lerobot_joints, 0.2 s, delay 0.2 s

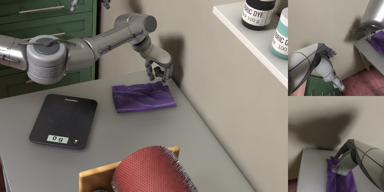R joints 69 53 -60 59 -129 68 -119, 817 -382 41, 4 2 -100, 81 -59 2, 12, tips 15 31 134, 17 71 136, 7 47 80, -11 43 71. L joints 102 22 -73 72 -113 82 -108, 665 -133 205, 0 0 -100, -100 0 0, 104, tips 9 10 133, 25 -112 135, 6 -113 135, -11 -113 131. Torso joints 678. Camera 122 -1441 1047, 39 65 -65, 89 -45 9
{"right_j1.pos": 69.1, "right_j2.pos": 53.1, "right_j3.pos": -59.7, "right_j4.pos": 58.8, "right_j5.pos": -128.8, "right_j6.pos": 67.6, "right_j7.pos": -118.7, "right_grip.pos": 12, "right_thumb_x.pos": 15.3, "right_thumb_y.pos": 30.9, "right_thumb_z.pos": 134.0, "right_index_x.pos": 16.7, "right_index_y.pos": 71.5, "right_index_z.pos": 135.9, "right_middle_x.pos": 6.9, "right_middle_y.pos": 47.0, "right_middle_z.pos": 80.2, "right_ring_x.pos": -10.6, "right_ring_y.pos": 43.3, "right_ring_z.pos": 71.3, "left_j1.pos": 102.2, "left_j2.pos": 21.9, "left_j3.pos": -73.0, "left_j4.pos": 71.6, "left_j5.pos": -113.0, "left_j6.pos": 82.4, "left_j7.pos": -107.7, "left_grip.pos": 100, "left_thumb_x.pos": 8.8, "left_thumb_y.pos": 9.9, "left_thumb_z.pos": 133.1, "left_index_x.pos": 24.9, "left_index_y.pos": -112.5, "left_index_z.pos": 134.8, "left_middle_x.pos": 6.5, "left_middle_y.pos": -112.6, "left_middle_z.pos": 135.3, "left_ring_x.pos": -11.4, "left_ring_y.pos": -113.2, "left_ring_z.pos": 131.3, "t1.pos": 677.9}

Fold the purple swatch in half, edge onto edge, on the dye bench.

{"right_j1.pos": 66.3, "right_j2.pos": 55.1, "right_j3.pos": -57.5, "right_j4.pos": 59.7, "right_j5.pos": -121.8, "right_j6.pos": 59.4, "right_j7.pos": -132.8, "right_grip.pos": 11, "right_thumb_x.pos": 15.2, "right_thumb_y.pos": 31.1, "right_thumb_z.pos": 134.0, "right_index_x.pos": 17.1, "right_index_y.pos": 71.9, "right_index_z.pos": 135.9, "right_middle_x.pos": 6.9, "right_middle_y.pos": 46.9, "right_middle_z.pos": 80.2, "right_ring_x.pos": -10.6, "right_ring_y.pos": 43.3, "right_ring_z.pos": 70.7, "left_j1.pos": 102.2, "left_j2.pos": 21.9, "left_j3.pos": -73.0, "left_j4.pos": 71.7, "left_j5.pos": -113.0, "left_j6.pos": 82.4, "left_j7.pos": -107.7, "left_grip.pos": 100, "left_thumb_x.pos": 8.8, "left_thumb_y.pos": 9.9, "left_thumb_z.pos": 133.1, "left_index_x.pos": 24.9, "left_index_y.pos": -112.5, "left_index_z.pos": 134.8, "left_middle_x.pos": 6.5, "left_middle_y.pos": -112.6, "left_middle_z.pos": 135.3, "left_ring_x.pos": -11.4, "left_ring_y.pos": -113.2, "left_ring_z.pos": 131.3, "t1.pos": 677.9}
